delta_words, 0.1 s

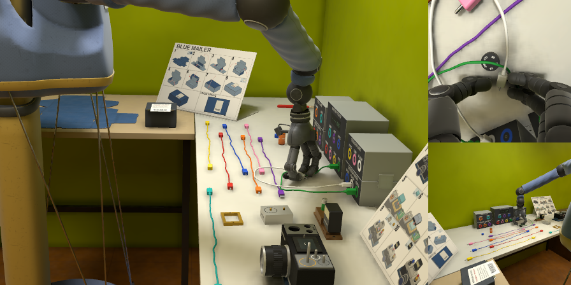R 287 634 1631, 10 99 -6, 60 -1 80, 26, tips 0 -25 159, 15 23 159, -15 25 161. Base. Camera 640, 1 31 95, 100 -3 0

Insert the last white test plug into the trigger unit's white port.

R left 5 down 4 away 4 tipaway 0 open 3t500501500i500506504m500499500 B500500500
